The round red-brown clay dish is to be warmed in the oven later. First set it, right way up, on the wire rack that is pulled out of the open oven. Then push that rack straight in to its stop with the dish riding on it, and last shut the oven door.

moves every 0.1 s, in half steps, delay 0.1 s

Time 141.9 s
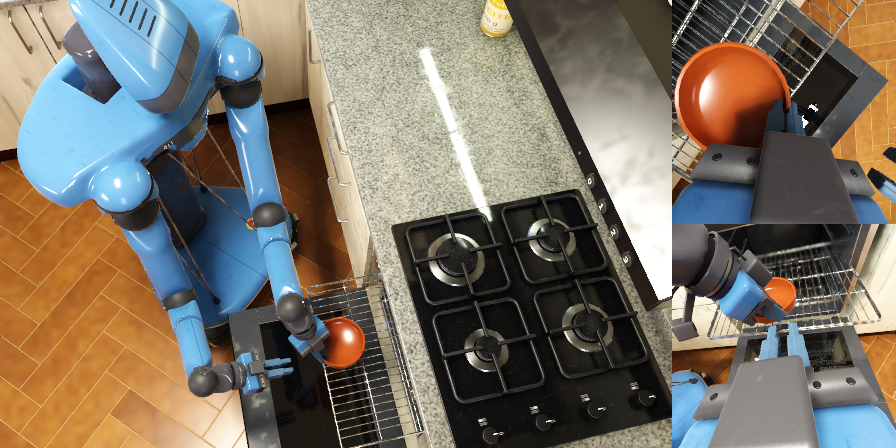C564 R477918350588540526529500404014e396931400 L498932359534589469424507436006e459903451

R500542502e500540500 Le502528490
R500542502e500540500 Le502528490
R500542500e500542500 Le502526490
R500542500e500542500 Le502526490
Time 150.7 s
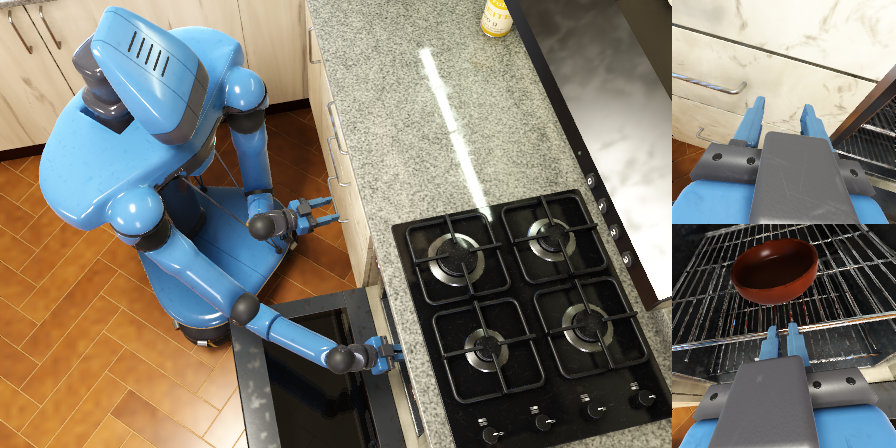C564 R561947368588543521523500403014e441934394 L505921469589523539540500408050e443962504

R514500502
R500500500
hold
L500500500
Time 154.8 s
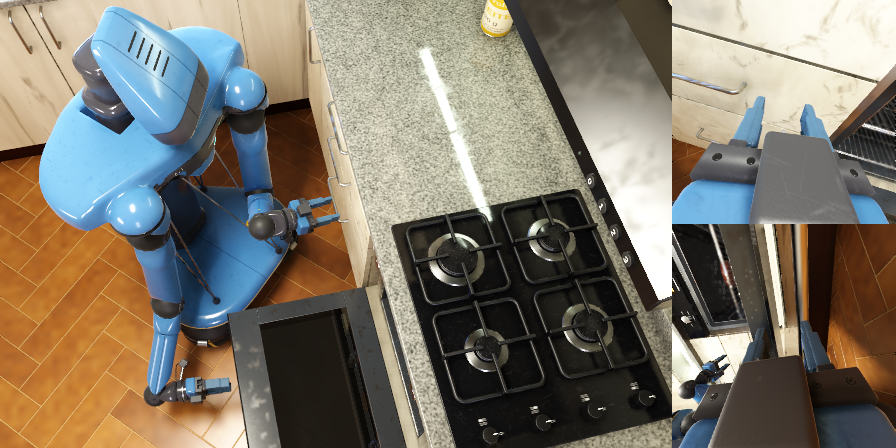C564 R424999359599501515499600496044e378960404 L505921469589523538539500408050e443962504

R505522509
hold
R500502502 L500500500
hold
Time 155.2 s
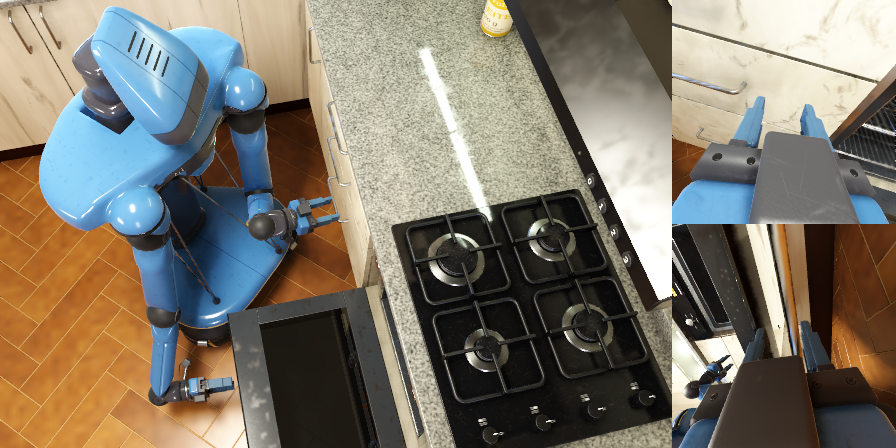C564 R425999361599500515500600500044e378959400 L505921469589523539540500408050e443962504

hold
R521506503500500500497
R541514506502500500497
R546512507
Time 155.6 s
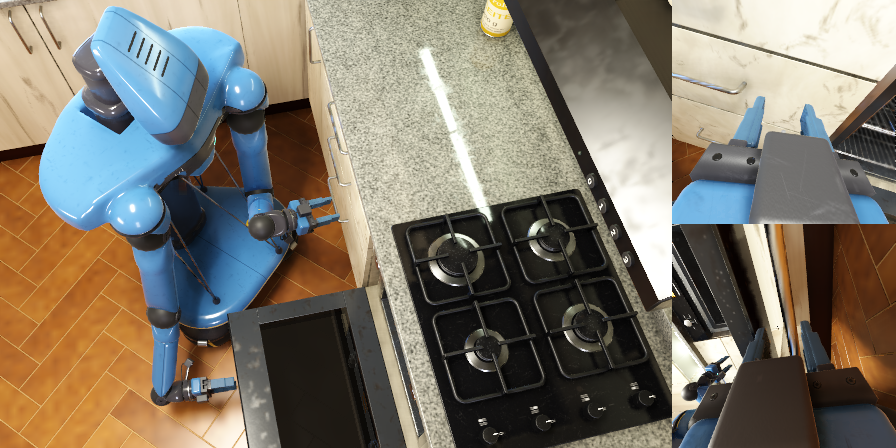C564 R429999361599500516500600500041e379958398 L505921469589523539540500408050e443962504

R544506508
R544502508
R544500508500500500494
R541500506
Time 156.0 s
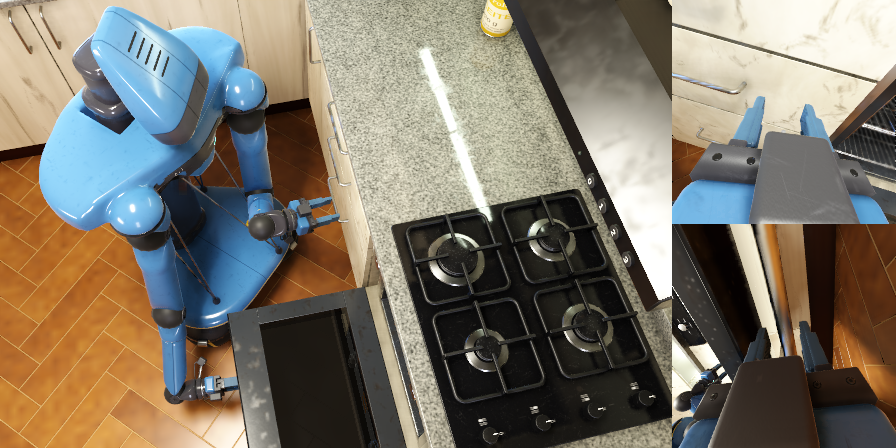C564 R438999363599500516500600501035e382959400 L505921469589523539540500408050e443962504

R537500504500502500494
R521500503
R506500501500500500494
hold
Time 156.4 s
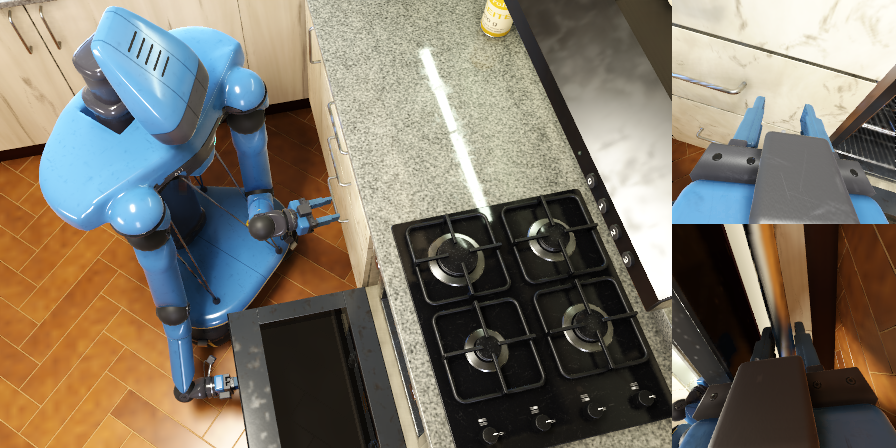C564 R444999364599500515500600501025e384959402 L505921469589523539540500408050e443962504

R500498500500500500494
hold
hold
hold
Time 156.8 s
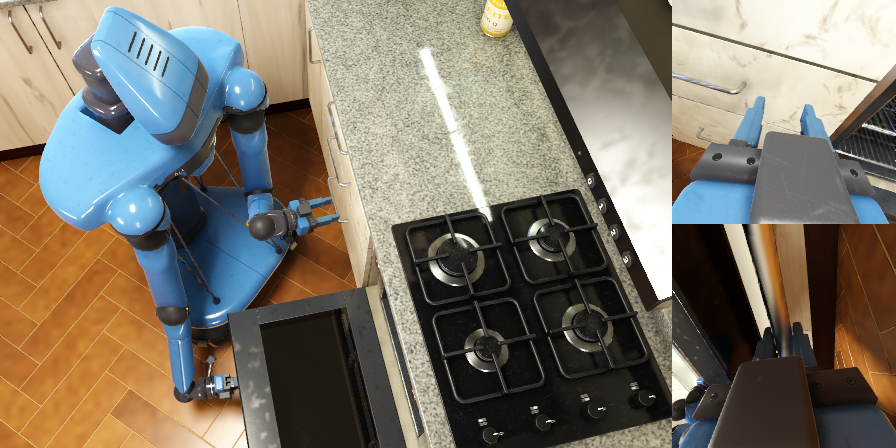C564 R444999364599500515500600501025e384959402 L505921469589523539540500408050e443962504

hold
hold
R500496498
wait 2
R500476498498500502500
R500456498
R502436498499500504500
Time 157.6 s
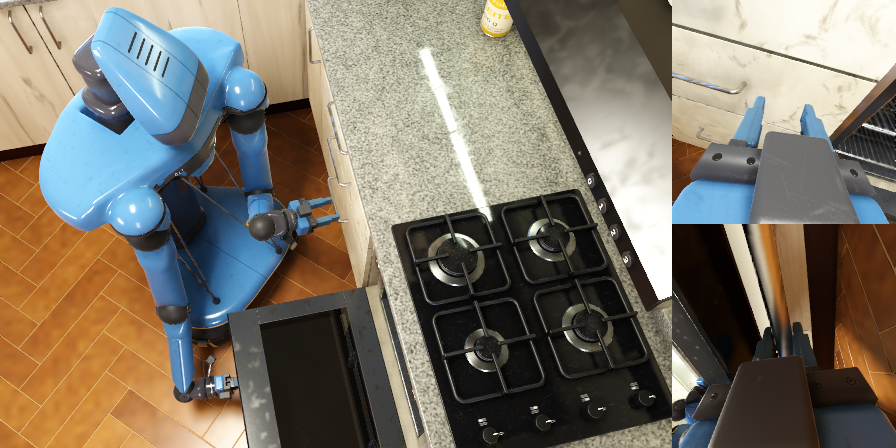C564 R444999364599502516498600500025e384961410 L506921469589523539540501408050e443962504

R504422499499500504500
R506410499497500505500
R512398500497500507500
R519388503497500509504
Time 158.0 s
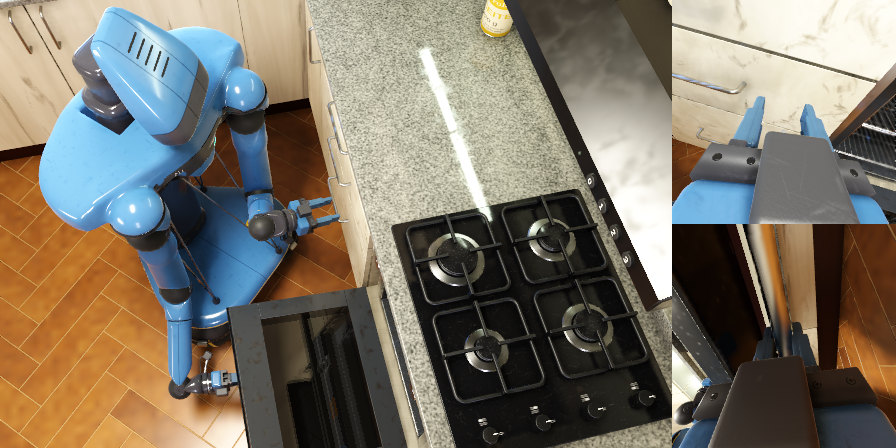C564 R443999364598506516494600499024e384963422 L505921469589523539540500408050e443962504

R525384504499500506500
R531386505499500506500
R537388506497500507504 L500500500
R544388508497500507500
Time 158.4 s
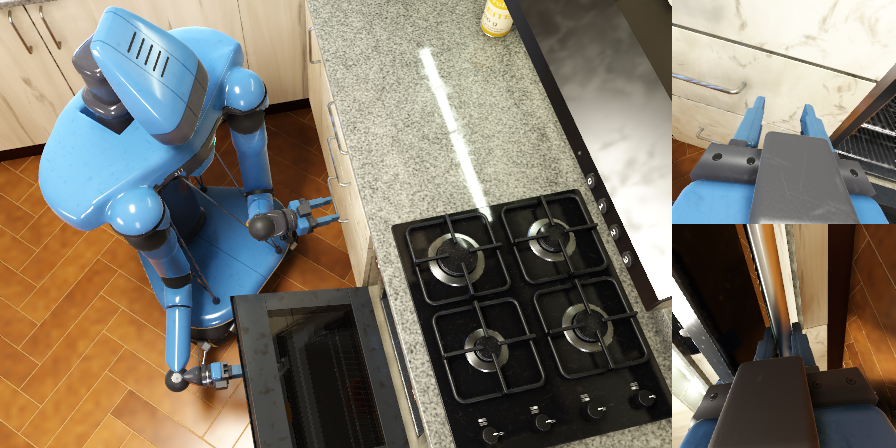C564 R448983365597515517485599497022e383963434 L505921469589523539540500408050e443962504

R552390508497500507500
R558394509499500506500
R562398511499500506500
R567400512499500506500
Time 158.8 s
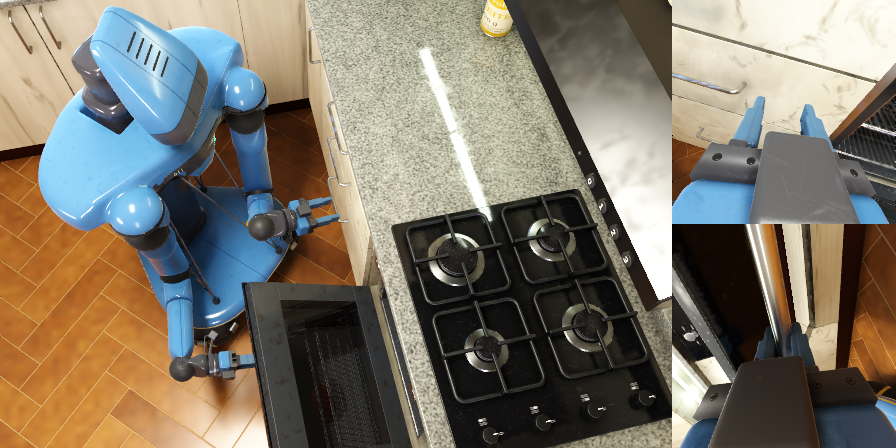C564 R455964366596523517478597495022e382963434 L505921469589523539540500408050e443962504

R573406513497500507500
R577410515499500506504
R581416516499500506500
R587420515499500506500
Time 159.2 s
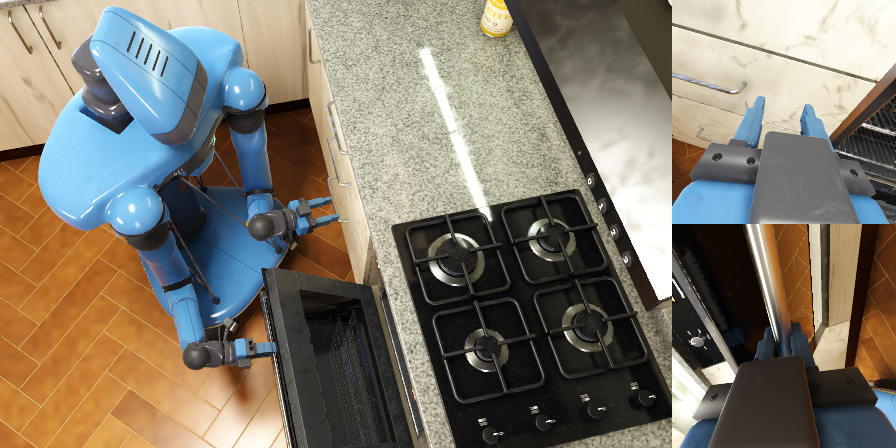C564 R469944370594530517470595493022e385963424 L505921469589523539540500408050e443962504

R592424516499500506500
R596430518499500506500
R598436518499500506500 L502500502
R600442519499500508500
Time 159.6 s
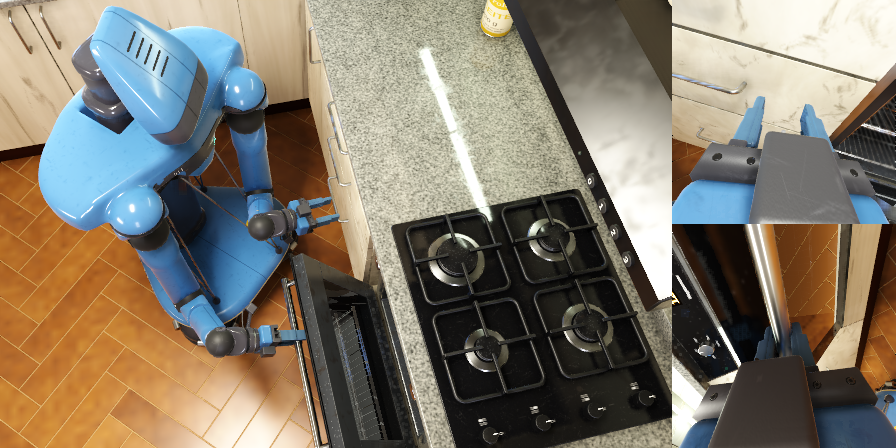C564 R489926374591538517463592492022e402959406 L505921469589523539540500408050e443962504

R602448519499500508500
R604454519499498506500
R598462518499500506500
R589468515499500506500
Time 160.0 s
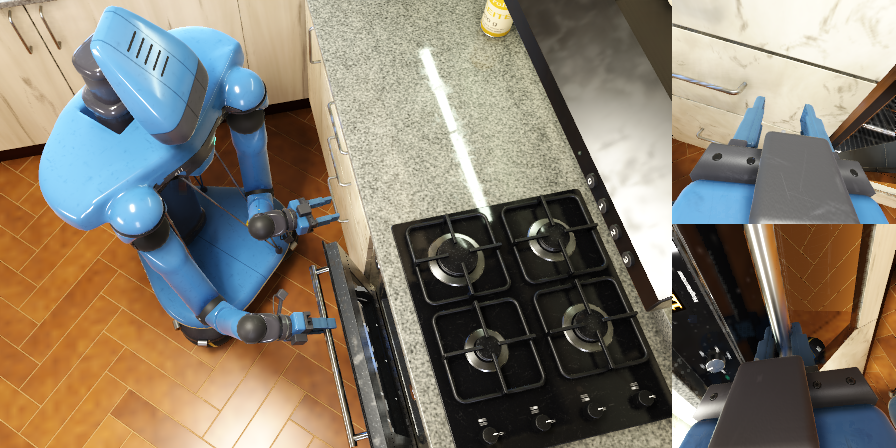C564 R510915379587545517456589490022e421950399 L505921469589523539540500408050e443962504

R573478511
R556484508500500502500
R547488505499500504500
R545490505499500504500
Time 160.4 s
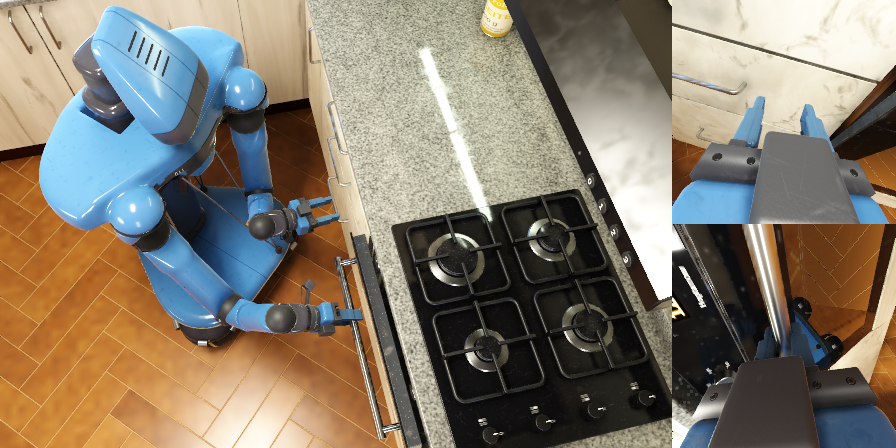C564 R524910382585549518452587489022e432943398 L505921469589523539540500408050e443962504

R535492503
R522496501
R514496498500502500500
R512498498500502502500
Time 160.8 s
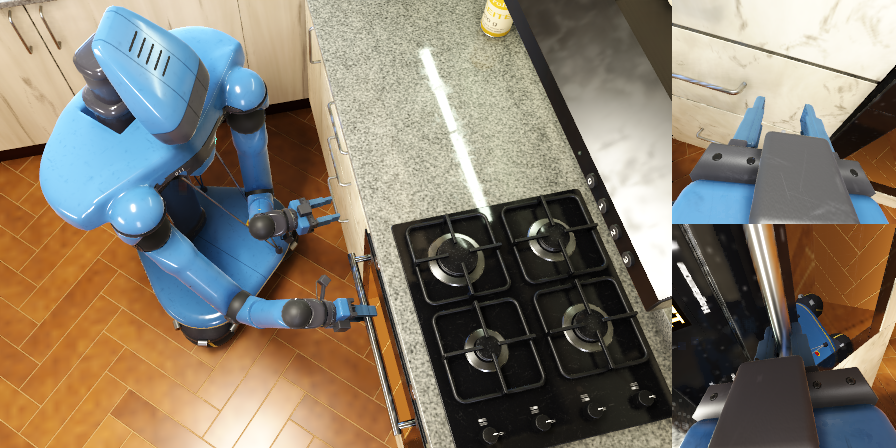C564 R532909384584551518450586489022e437940398 L506921469589523539540500408050e443962504

R512498496
R512498498500500500500
R508498497
R503498495
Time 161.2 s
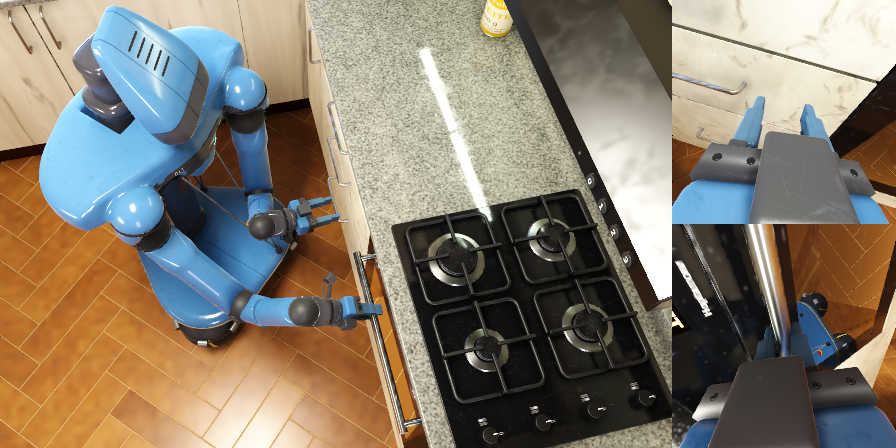C564 R535909385583553518449585488022e439938398 L505921469589523538539500408050e443962504

hold
L500500498
R500500500500500500500
L500500500
hold
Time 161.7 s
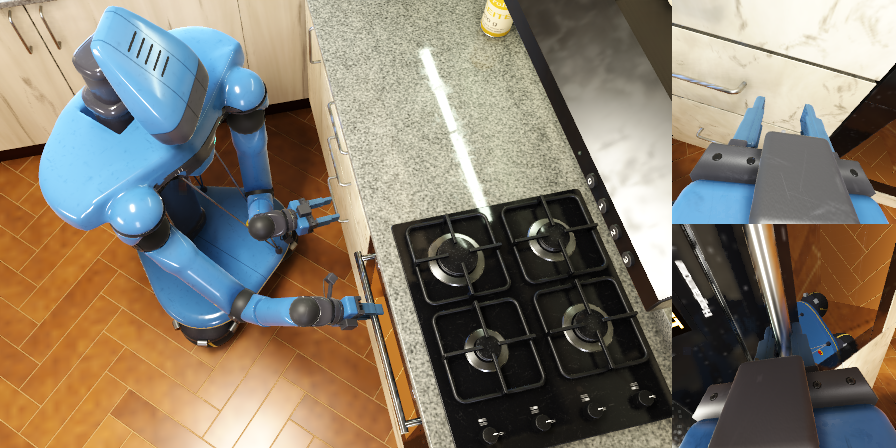C564 R535909385583553518449585488022e439938398 L505921469589523539540500408050e443962504

hold
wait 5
R500500502500500500524
hold
hold
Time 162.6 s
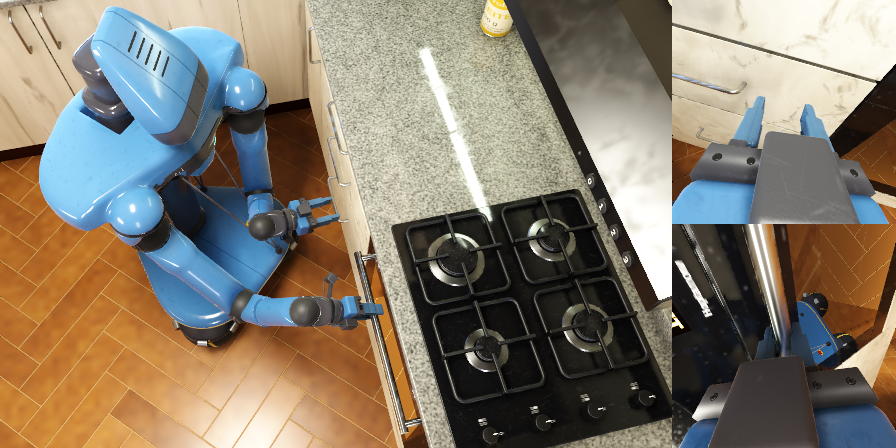C564 R535909385583553518449585488022e440938398 L505921469589523539540500408050e443962504

hold
hold
hold
R489492496
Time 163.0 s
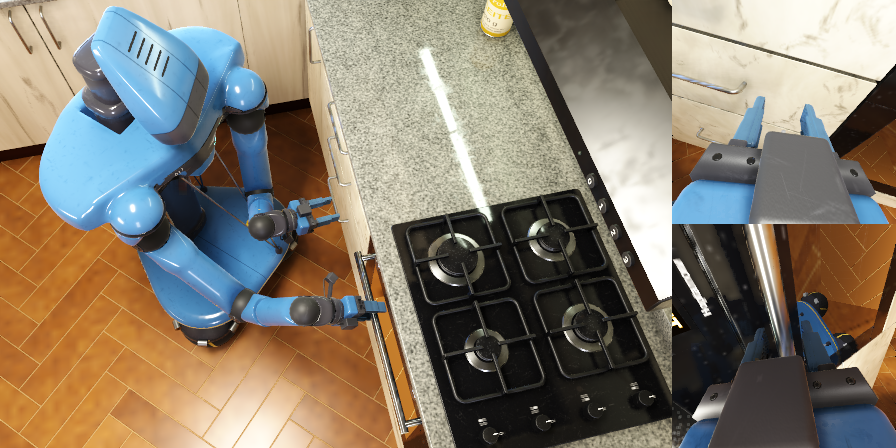C564 R535909385583553518449585488046e440938398 L505921469589523539540500408050e443962504

R472480488500502498500
R451468485
R435460484
R429454484500500500514
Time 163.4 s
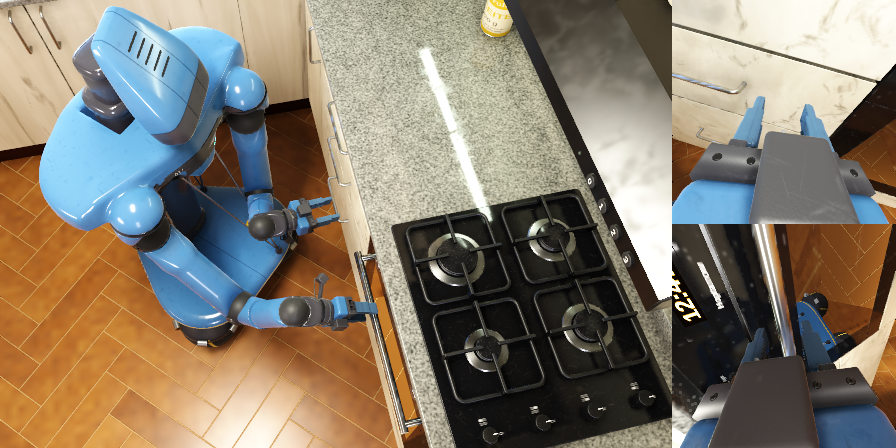C564 R525902382584552517449586489046e438938395 L505921469589523539540500408050e443962504

R429454486
R437460487
R450468489
R469480495
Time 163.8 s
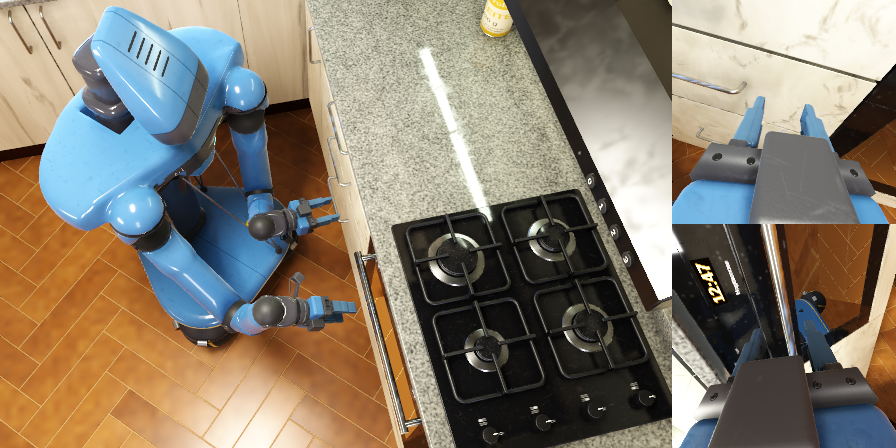C564 R512894379584552516450586489060e436936389 L505921469589523539540500408050e443962504

R488490498
hold
R500500500
hold
hold
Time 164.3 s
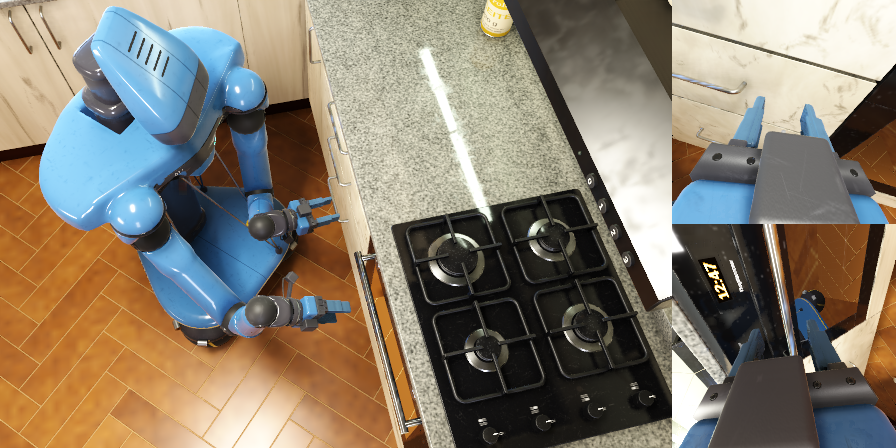C564 R510893379584552517449586489060e436936388 L505921469589523539540500408050e443962504

hold
hold
hold
hold
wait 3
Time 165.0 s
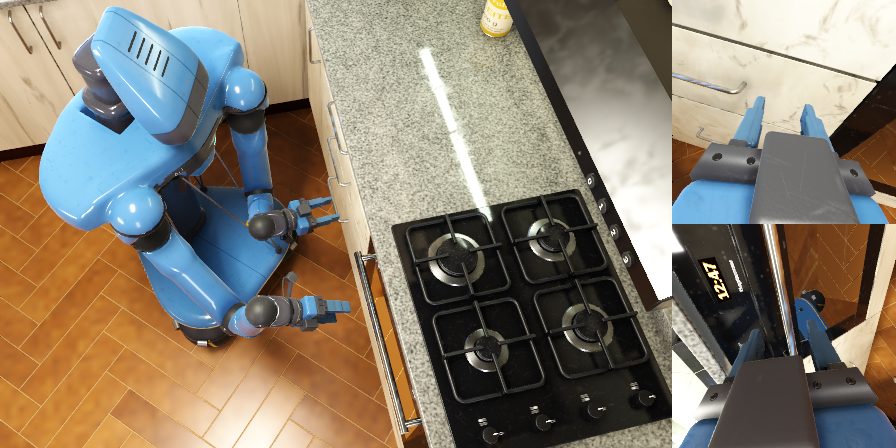C564 R510893379584552517449586489060e436936388 L505921469589523539540500408050e443962504

hold
hold
hold
hold
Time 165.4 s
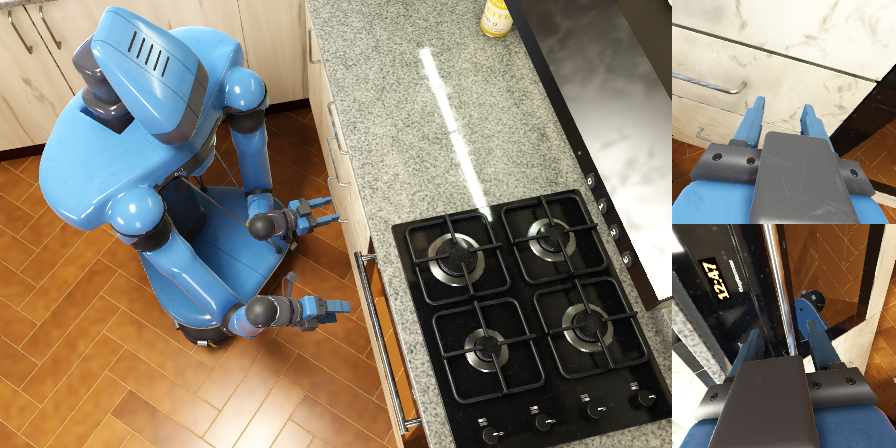C564 R510893379584552517449586489060e436936388 L505921469589523539540500408050e443962504

hold
hold
hold
hold
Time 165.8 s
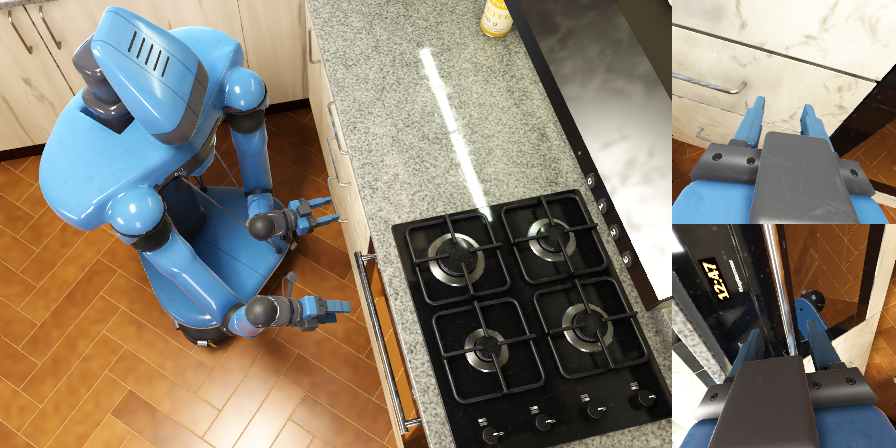C564 R510893379584552517449586489060e436936388 L505921469589523539540500408050e443962504

done
